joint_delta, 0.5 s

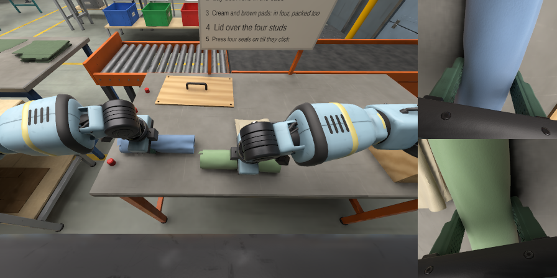R joints 114 32 -102 124 59 -83 8, 445 -106 33, 33 -2 -94, -94 3 -33, 57. L joints 109 48 -94 117 59 -76 -17, 516 206 33, 35 0 -94, 94 -1 35, 57. Torso joints 385. Base. Head 0 53. Camera 196 0 479, 60 0 -80, 0 -100 0

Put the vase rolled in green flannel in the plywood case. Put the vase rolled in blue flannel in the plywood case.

R509502509506514492498494 L509503507506511490498494
